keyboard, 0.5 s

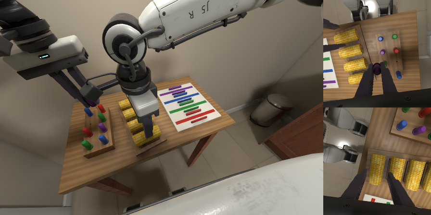R -57 321 199, 0 100 0, -49 0 87, 56. L -222 249 246, 13 99 1, -92 13 -37, 18. Base. Head -16 49. Camera 422, 0 75 66, 100 0 0

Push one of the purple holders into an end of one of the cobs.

R> f43 s1 L> x3
